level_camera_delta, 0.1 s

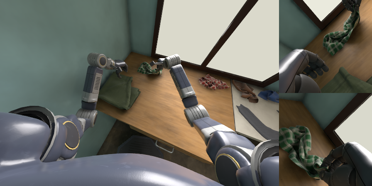R 155 531 546, 0 99 12, -6 -12 99, 0, tips 17 50 122, 21 65 124, 3 60 125, -13 59 122, -28 61 109. L -119 495 473, 5 100 7, -55 9 -83, 52, tips 15 -13 124, 21 -80 125, 4 -80 125, -13 -81 122, -28 -83 109. Base. Head 8 58. Camera 1418, 0 85 53, 100 0 0

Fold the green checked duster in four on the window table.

R501476490504502500501t503529481i499485495m501489495r500500500l500500500 L500500500t500500500i500499500m500500500r500500500l500501500 B500500500 E499500
